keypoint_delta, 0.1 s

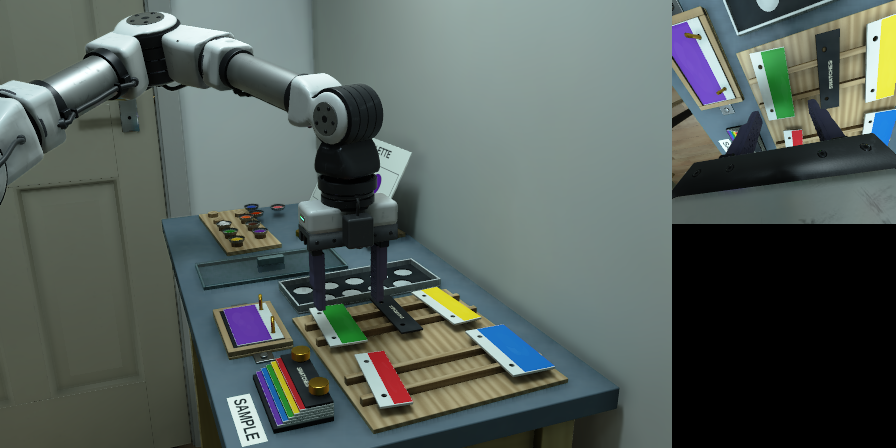R 8 339 744, -1 100 1, 95 0 32, 65. Base. Camera 407, -1 31 95, 100 2 0

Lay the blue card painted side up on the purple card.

R548500486503501501503499499
